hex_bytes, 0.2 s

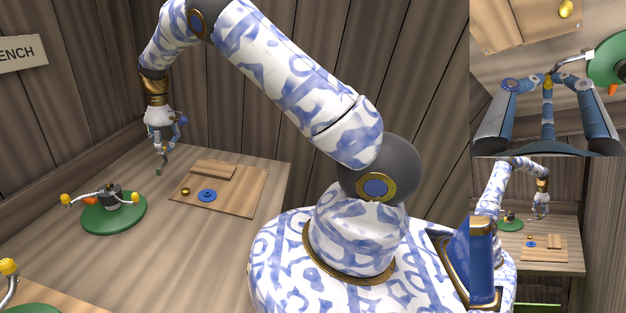R -209 394 678, 1 100 -1, -87 0 -48, 13, tips 0 -14 146, 13 7 146, -12 7 146. Base. Camera 506, 2 52 85, 100 -3 0

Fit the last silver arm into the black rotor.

81CA3A7577F37FA7B7FF1800800800800800800800800800800800800
